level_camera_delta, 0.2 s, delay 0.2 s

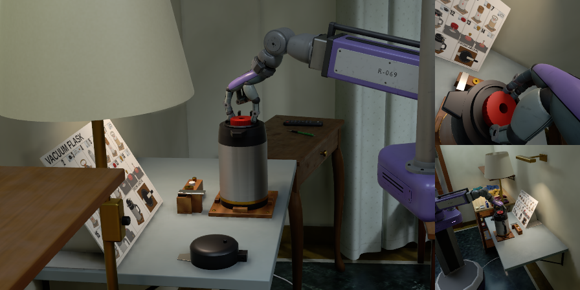R 45 440 1751, 0 100 -1, -86 0 52, 52, tips 15 11 123, 24 78 123, 6 78 123, -8 29 70, -16 30 60. Base. Camera 694, -1 28 96, 100 4 0

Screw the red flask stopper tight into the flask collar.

R500502499501593500485t502525495i499485498m500484496r500499495l500500497 B500500500
